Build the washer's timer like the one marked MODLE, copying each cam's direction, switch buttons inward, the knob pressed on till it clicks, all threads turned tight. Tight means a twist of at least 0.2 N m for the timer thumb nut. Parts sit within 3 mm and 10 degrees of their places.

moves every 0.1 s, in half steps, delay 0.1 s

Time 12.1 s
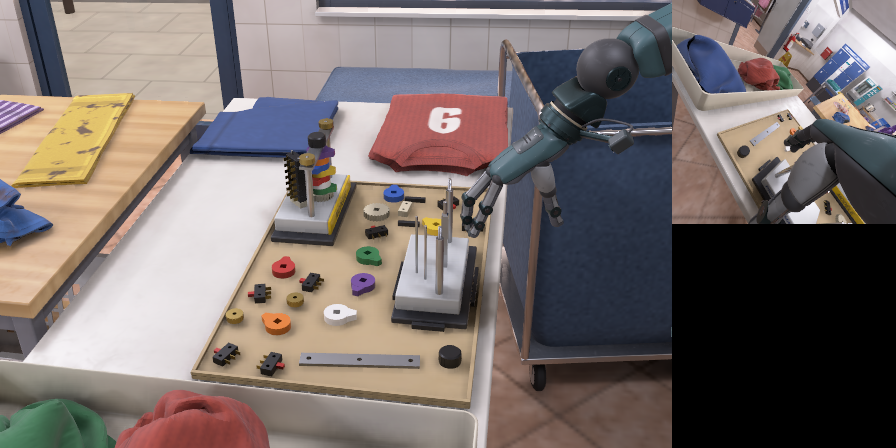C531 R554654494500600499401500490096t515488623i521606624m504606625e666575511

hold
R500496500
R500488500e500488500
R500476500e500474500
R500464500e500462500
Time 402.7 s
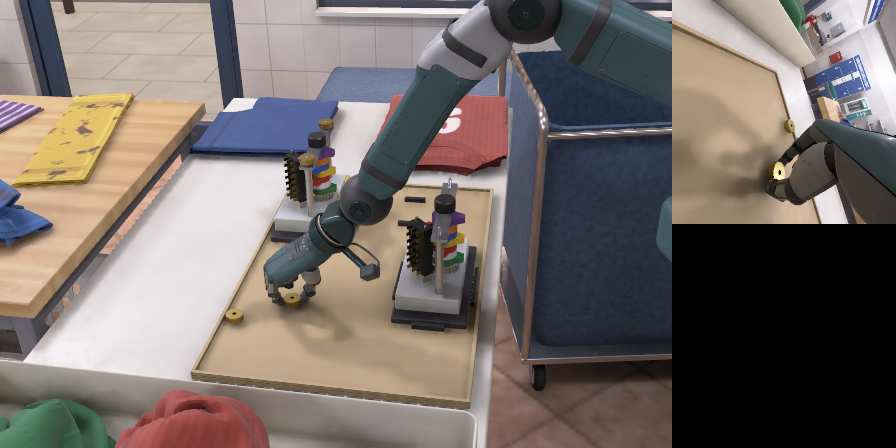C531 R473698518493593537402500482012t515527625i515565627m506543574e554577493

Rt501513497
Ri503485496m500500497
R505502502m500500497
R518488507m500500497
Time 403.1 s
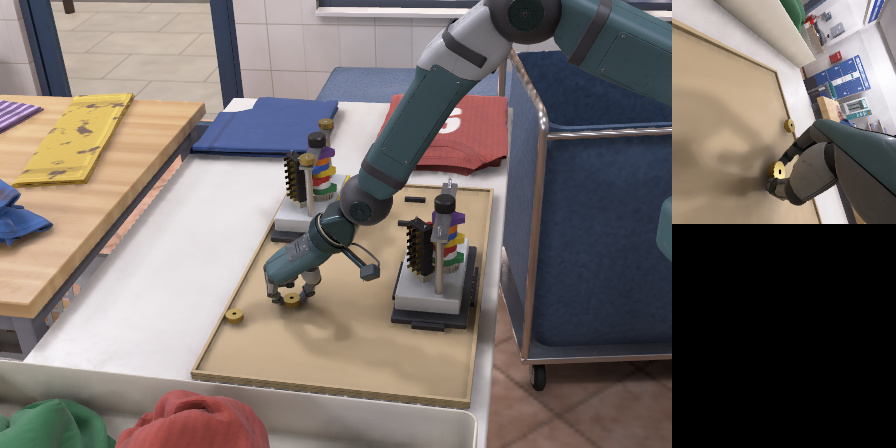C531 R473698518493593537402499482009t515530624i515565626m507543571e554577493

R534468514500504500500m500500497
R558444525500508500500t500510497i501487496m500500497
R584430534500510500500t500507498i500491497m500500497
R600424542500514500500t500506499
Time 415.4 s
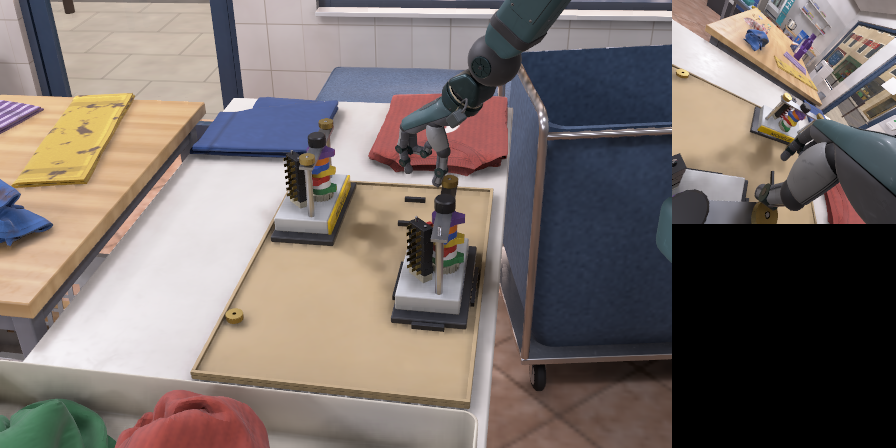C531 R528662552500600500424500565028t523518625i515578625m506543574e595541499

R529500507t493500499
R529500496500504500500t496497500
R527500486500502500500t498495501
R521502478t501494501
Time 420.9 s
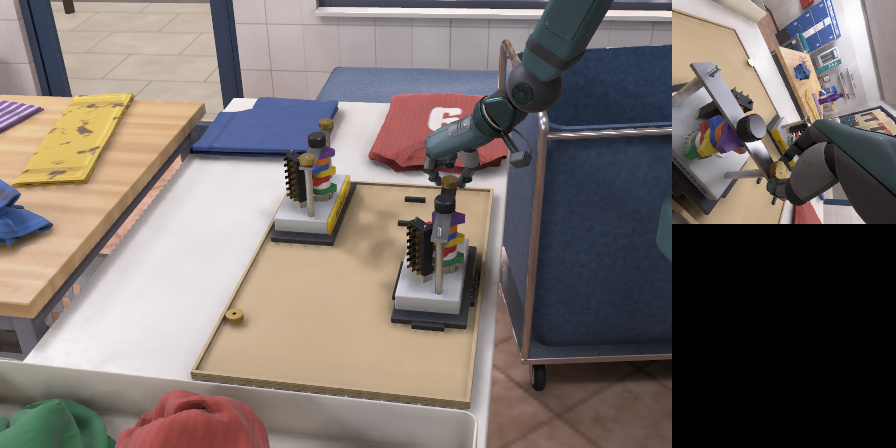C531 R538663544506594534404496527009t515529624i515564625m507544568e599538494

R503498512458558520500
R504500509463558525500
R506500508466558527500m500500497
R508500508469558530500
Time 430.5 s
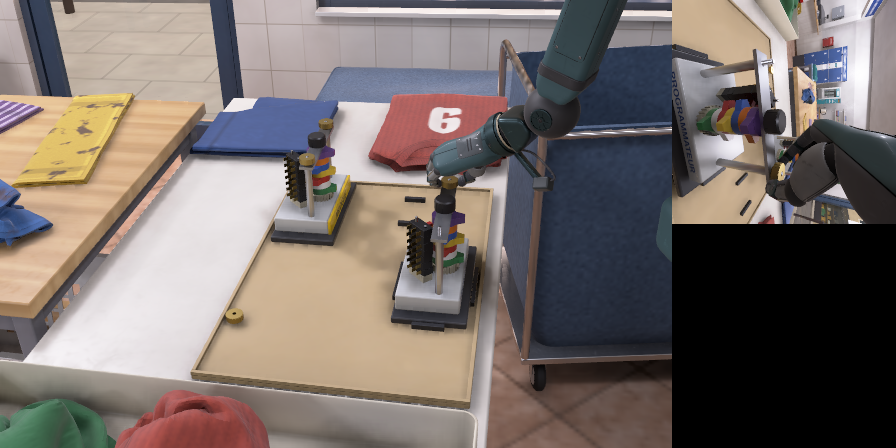C531 R538663544494576564400498494012t515528624i515565625m506544573e596539495

R500500500496504502500m500500497
R498498505471522504500i502486495m500500497
R496496510445544504500i501486496m500500497
R497494512439556509500m500500497
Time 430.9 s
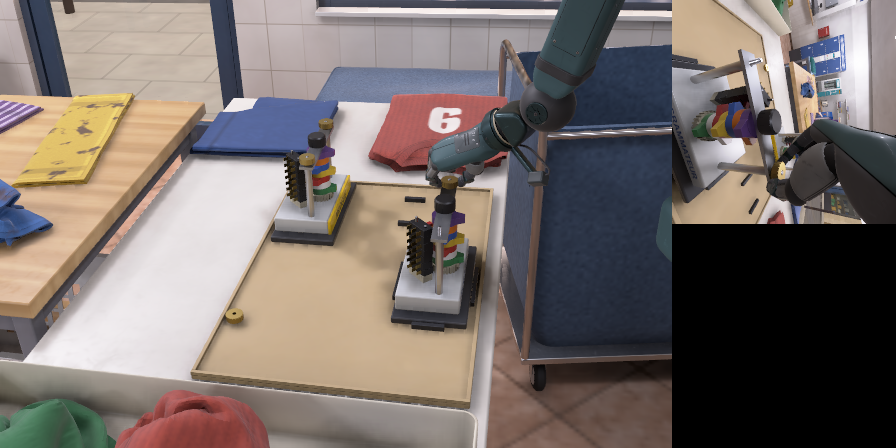C531 R538663544499584554400496505010t514529624i516564624m506544569e597539495

R499494513445558513500
R501496513453558518500m500500497
R503498512458558520500
R504498509464558524500t504517495i502487496m500500497
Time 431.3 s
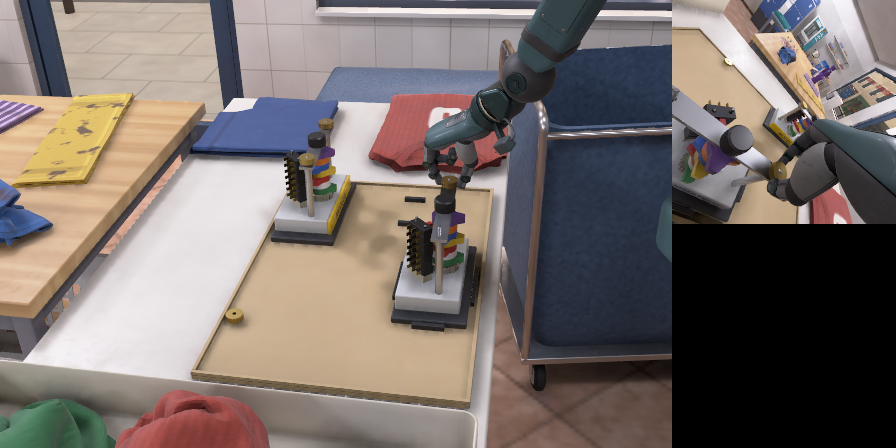C531 R538663544505599516412496547010t514529624i515564625m506544566e600537495

R506500508466558527500
R509500507469558530500
R509500505474554531500m500501498
R506502504483536522500
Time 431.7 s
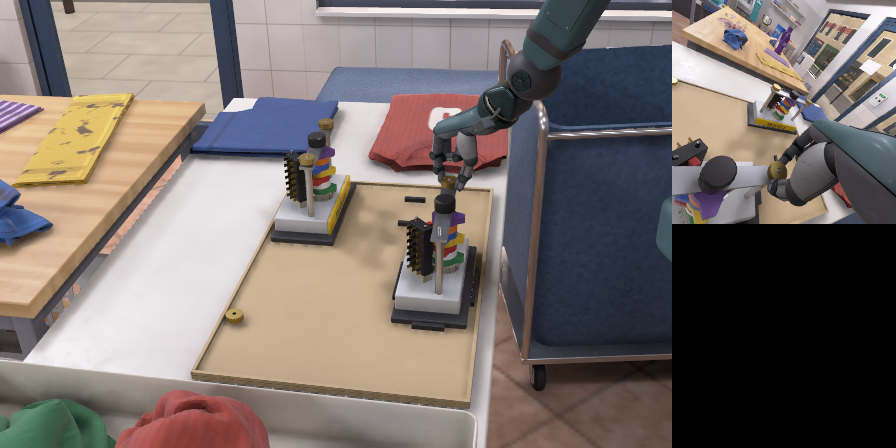C531 R538663545486599494439496579009t513530624i516564625m506544564e600537496

hold
Rt506516496
hold
Rt505512497i501490497
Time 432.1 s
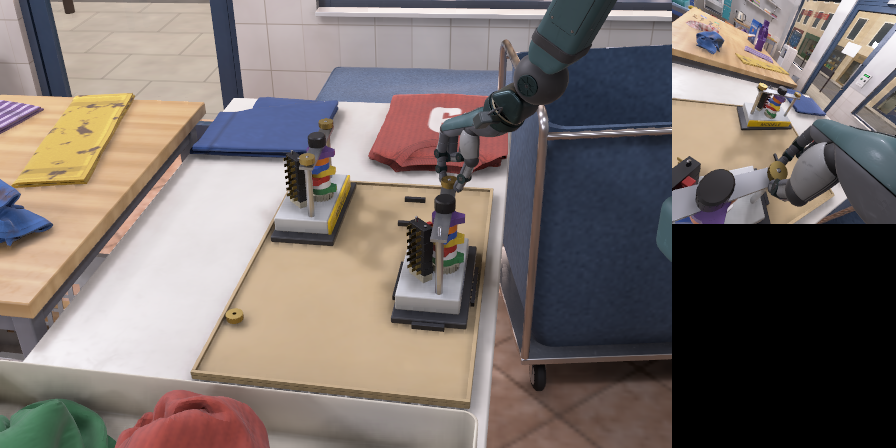C531 R539663545479597491448496586010t513529624i516564625m506545562e601538496

Rt501504499i500497499
Rt500499500i500501500
Rt500497500i500503500
Rt500496500i500505500
Ri500504500
Rt500497500i500502500m500500501
Rt501498500i500501500m500499505
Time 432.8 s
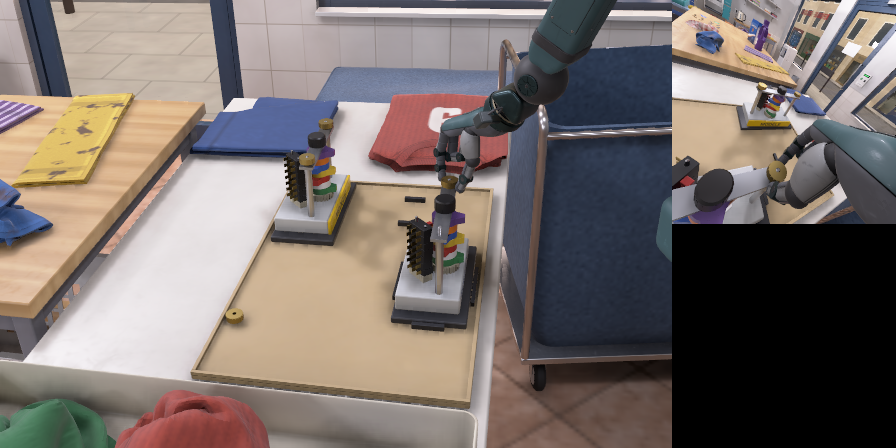C531 R539663545479597491449497586017t513525624i516569625m506545562e601538496

Rt502498500m500499506
Ri500501500m500500506
R500498500501496497500m500500506
R497498497510480487500m500500505
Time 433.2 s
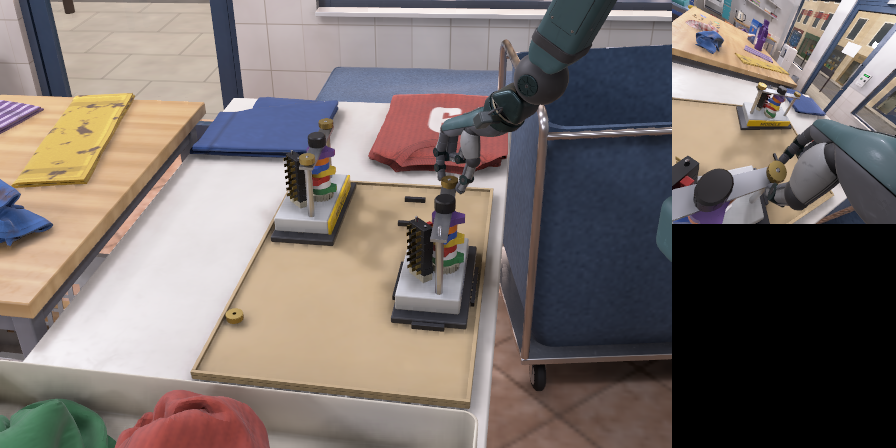C531 R539663545479597491449496586019t514523624i516570625m506544568e601538497

R494498496521460478500t501500500m500500502
R491500495527450471500m500500502
R492500492527446471500i499501500
R494500492531448476500
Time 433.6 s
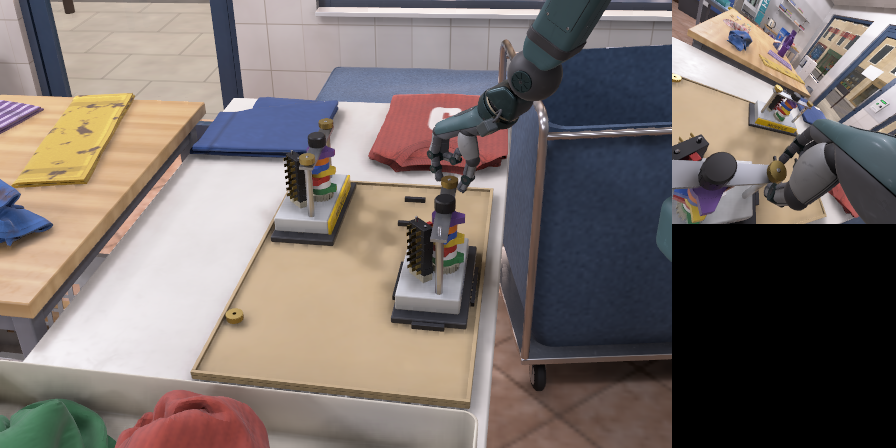C531 R538663545494600500429495570019t515523624i516570625m506544572e600537496

R494500492535448481500m500500501
R496502491538448482500
R499502492536452483500
R500502494523470488500
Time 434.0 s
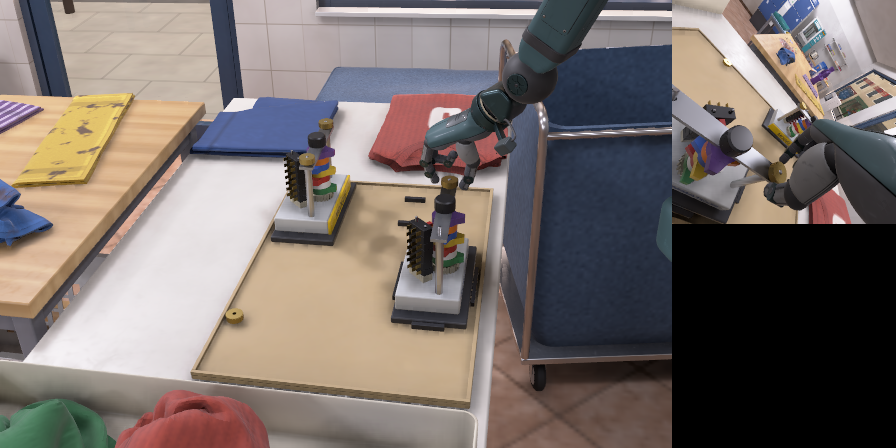C531 R538663544505597525407495537019t515523624i515571625m507544574e599537495

R499500498509488496500
hold
hold
R498500496t500505500i500495500
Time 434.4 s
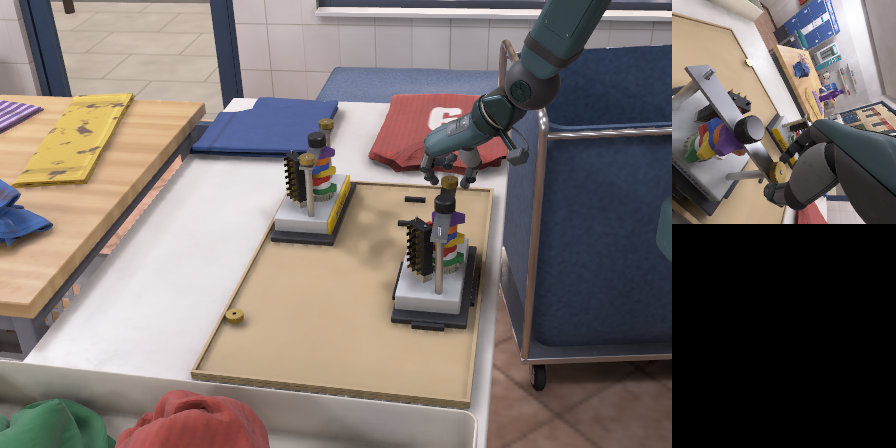C531 R538663544506593536403497524019t515523624i515571625m507544574e599537494

Rt500511500i501489500
R498498496t500511500
Rt500505500i500494500
R498500501494506500500t501510497i501492497m500500499
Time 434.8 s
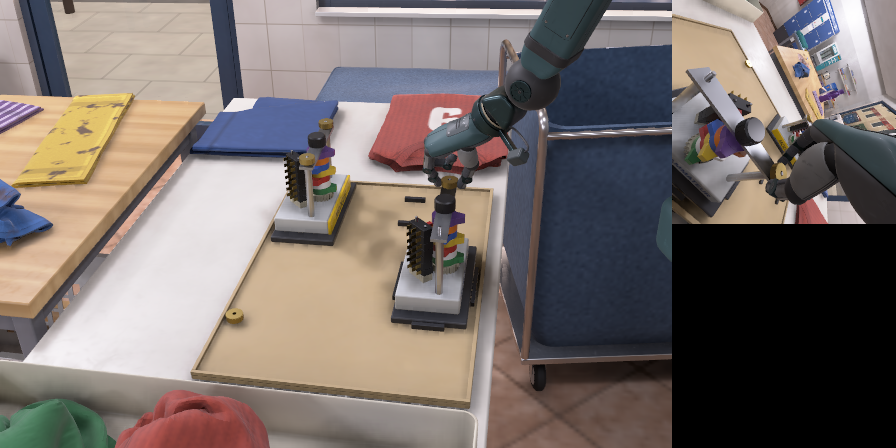C531 R538663544505593535403497524011t515528625i515565626m507544574e599537494

R499500503488514503500t503526489i504476489m500500497
R500500504486518504500t506540479i508464479
R500498504487518505500t506540479i507464480m500500497
R500496504487518505500t507542479i507463480m500500497
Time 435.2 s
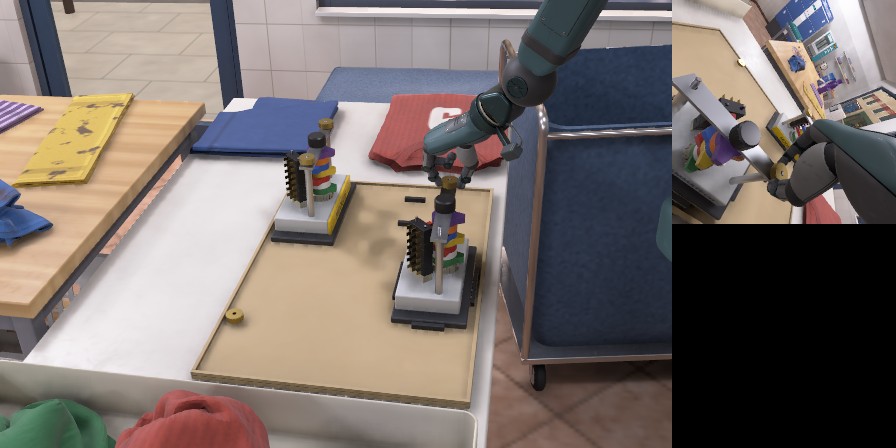C531 R538663544506596527406497533009t513529624i515562624m507544571e599537494

R502496504487518505500m500500497
R502498504487518505500m500500497
R502498504490518507500t510542478m500500497
R502498506490518507500
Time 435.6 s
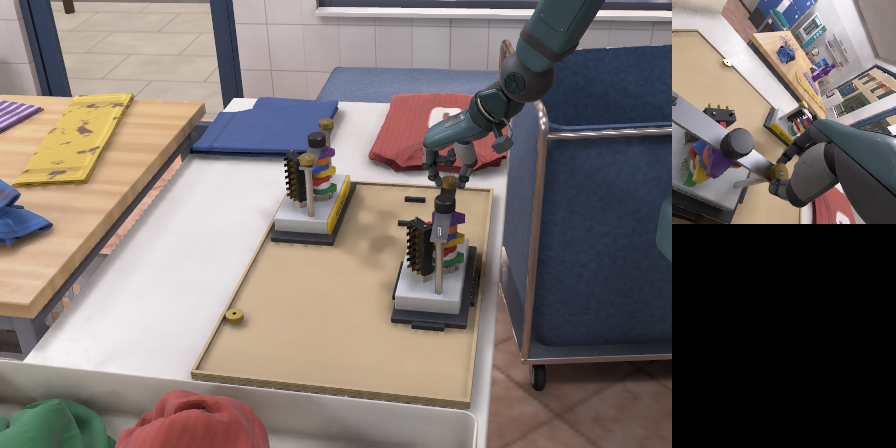C531 R538663544505598517411497545008t511530624i517562624m507544568e599537495

R502498506490518507500i506464480m500500497
R502498506490518507500
R502498506490516507500
R502498506493510503500t513542478m500501498
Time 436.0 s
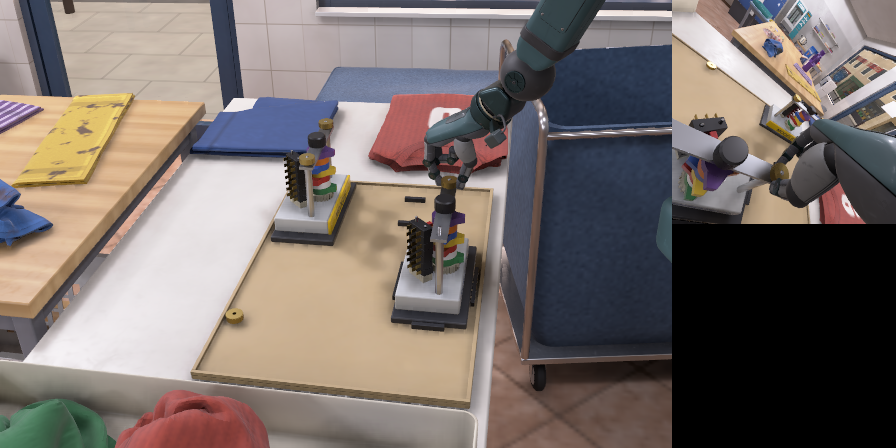C531 R538663544502600509417496556008t510530624i517562624m507544565e600538495

hold
hold
R502498504495508504500
R504498505492516508500
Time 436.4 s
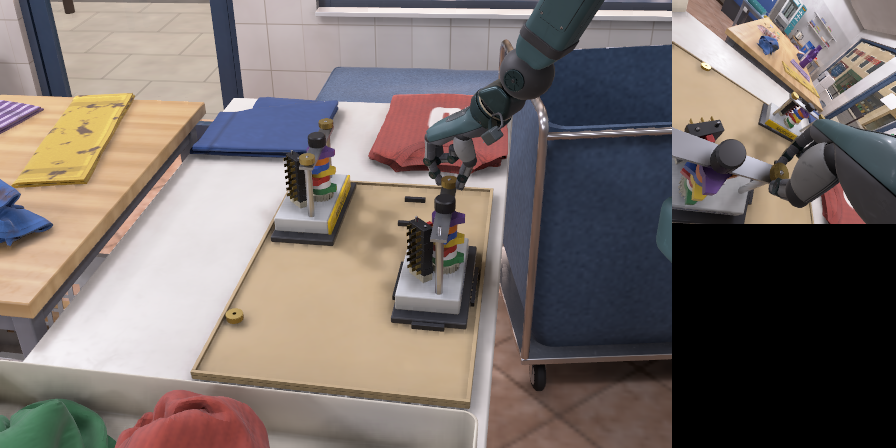C531 R538663544501600507419497559009t511529624i517562624m507545563e600538495

R505498507491520508500t514543478
R505498507489520509500
R505498507489520511500
R505498507491518510500
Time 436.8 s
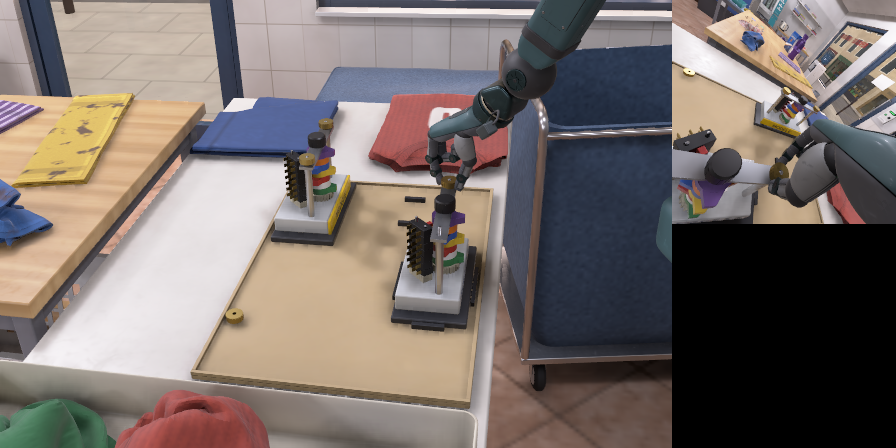C531 R538663544495600500428497569009t512529624i517562624m507545563e600538496

R504498505494512507500
hold
hold
R504498505495508504500
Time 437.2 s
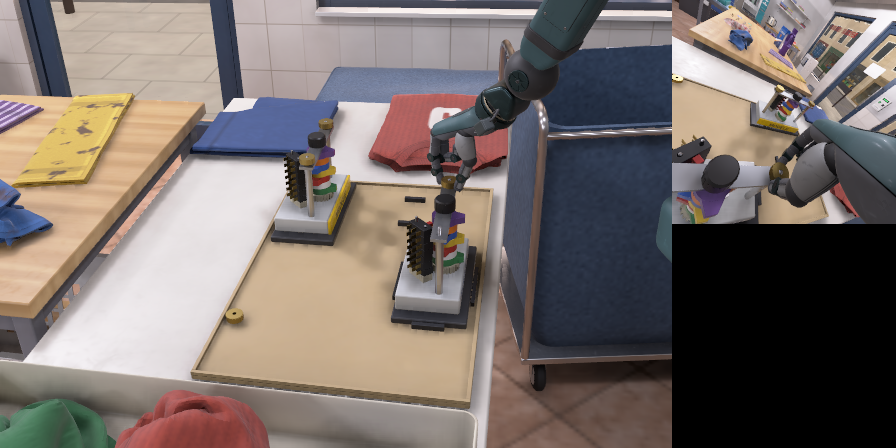C531 R538663544491600497433497574009t512529624i517562624m507545563e600538496

R506498504493516509500t514543477i507464481
R506500504492520512500
R506500504490520513500
R507500506490520513500
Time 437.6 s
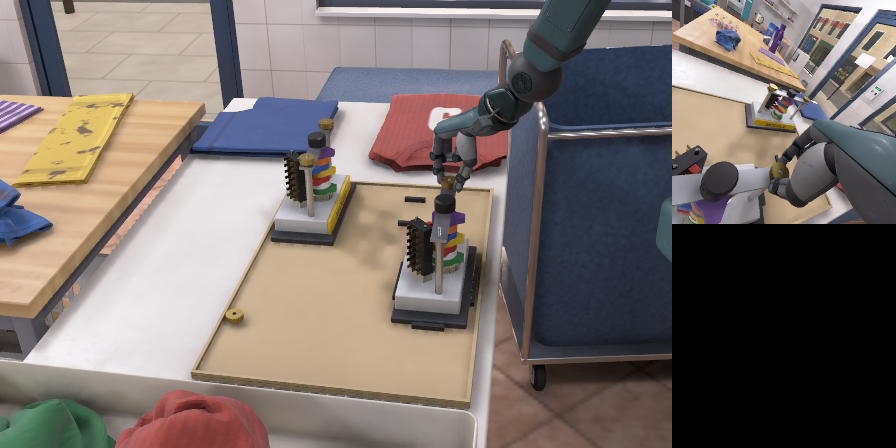C531 R538663544485599493441496581009t512530624i516563625m507545563e600538496

R507500506492520512500
hold
R507500506497506503500t518543477
hold
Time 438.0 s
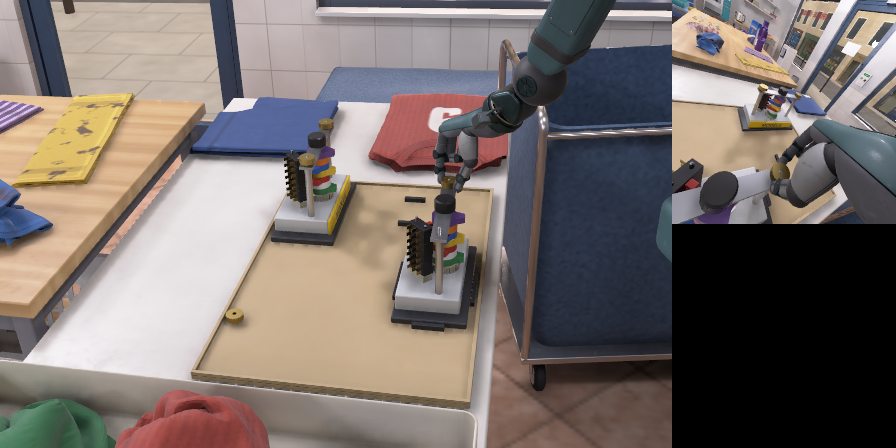C531 R538663544478597491449497586009t510530623i516563625m507545563e600538496

hold
R507500506496510506500
R509500505494518511500
R509500507494520516500t519543476
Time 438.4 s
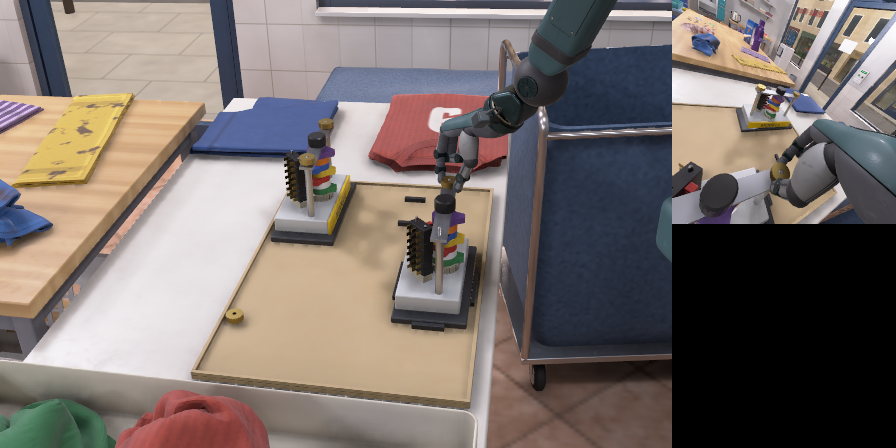C531 R538663544475596490453497588009t510530623i516563625m507545563e600538496

R509500507493520514500
R509500505496514510500
R509500505498508505500t522542477
hold
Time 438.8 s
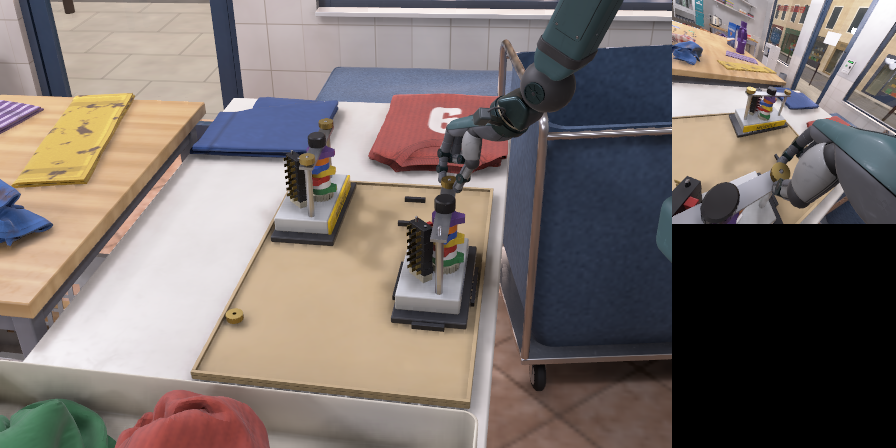C531 R538663544466593489461497592008t507531623i516564625m507545563e600538497

R508500508
Rt516532487i504471487
Rt507512497i501489497
Rt500499500i500501500
Rt500497500i499503500
Rt500495500i500505500
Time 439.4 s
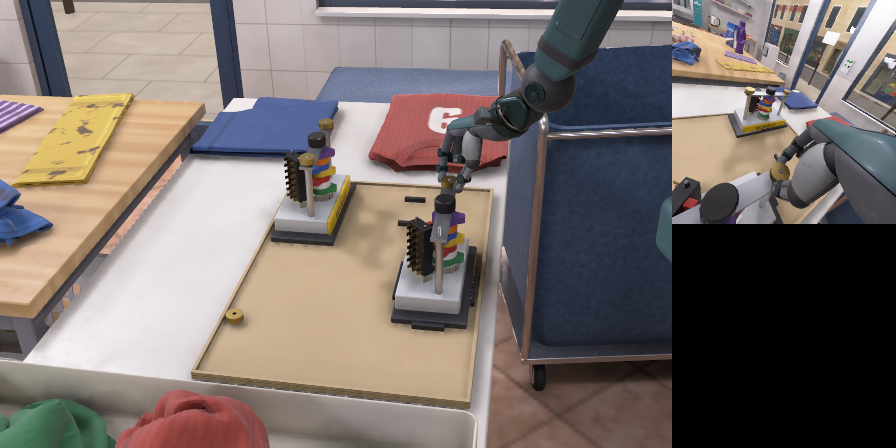C531 R538663544466593489462497592011t507529623i517565626m507545563e600538497

Rt504490500i499509499m500499505
Rt506491501i499508500m500499506
Rt506495501i499503500m500500506
Rt504500501i499499500m500500506
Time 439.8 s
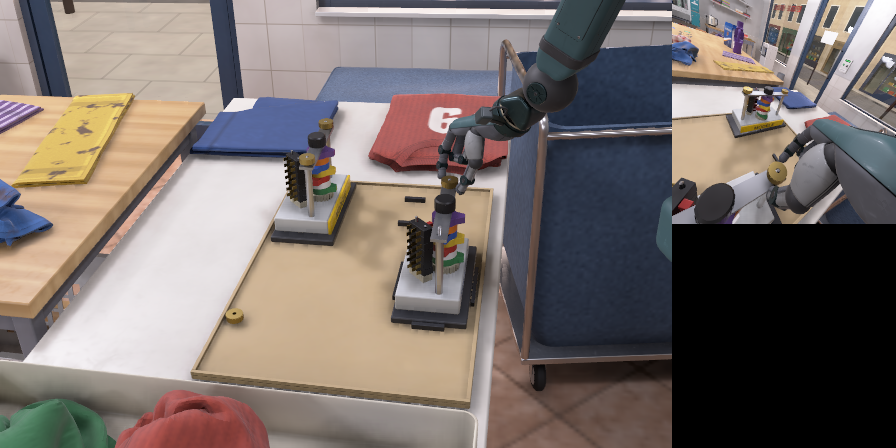C531 R539663545465593489463497593024t512520624i516574625m507544568e601538497

Rm500500505
Rm500499504
hold
Rt501500500
R500498500
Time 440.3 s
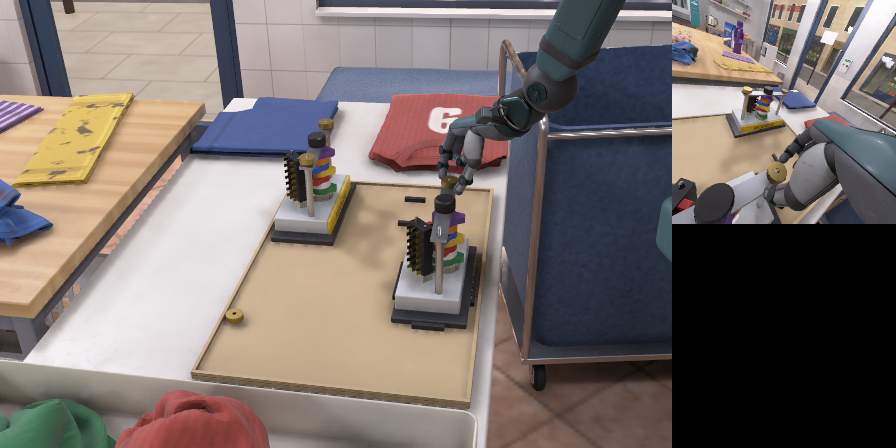C531 R539663545465593489463497593022t514521624i515572625m507543573e601538497

Rm499500501
hold
hold
R500496500
R500484500e500484500
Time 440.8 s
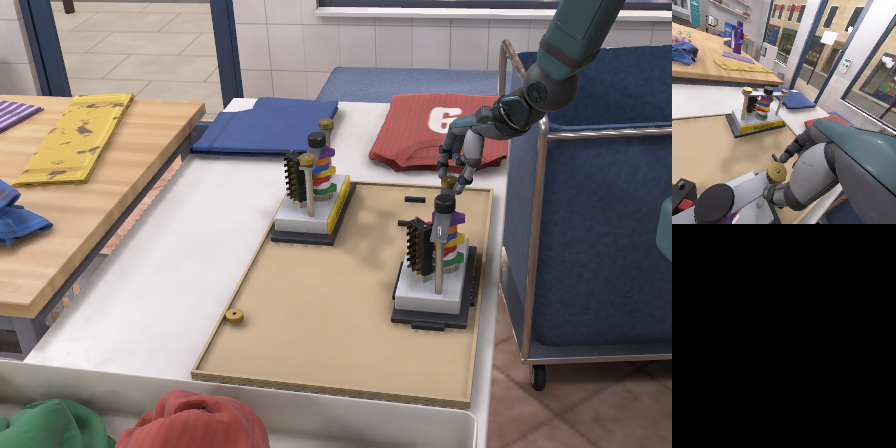C531 R539662545465593489463497593022t515521624i515572625m506543574e601538497

R500466500e500466500
R500452500e503454497
R500448500e506452493
R500452500e503456497
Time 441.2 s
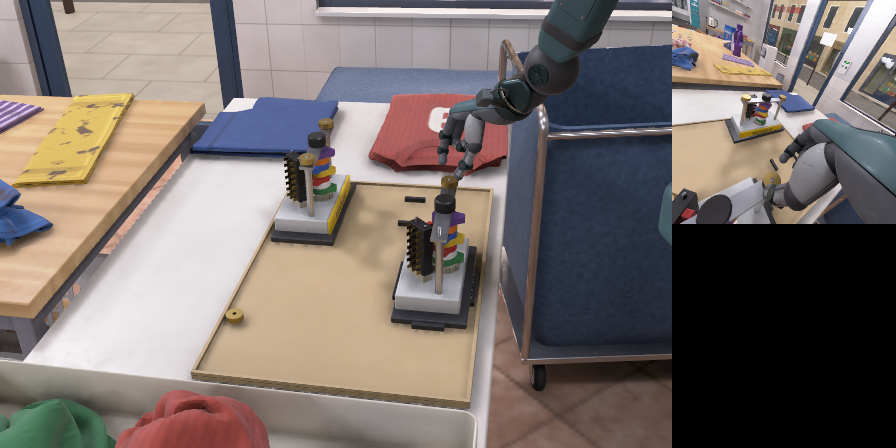C531 R539655545465593489463497593022t515521624i515572625m506543574e601532496

R500456500e500456500
R500462500e497460503
R500472500e491466508
hold
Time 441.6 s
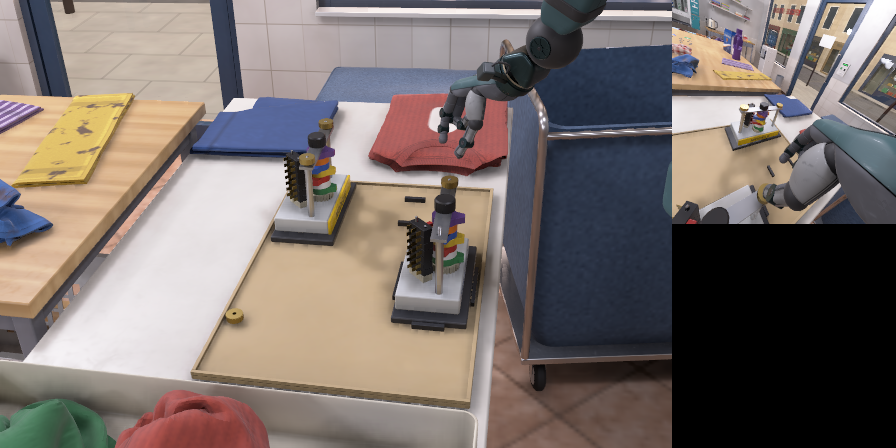C531 R539646545465593489463497593022t515521624i515572625m506543574e602522496

hold
hold
hold
hold
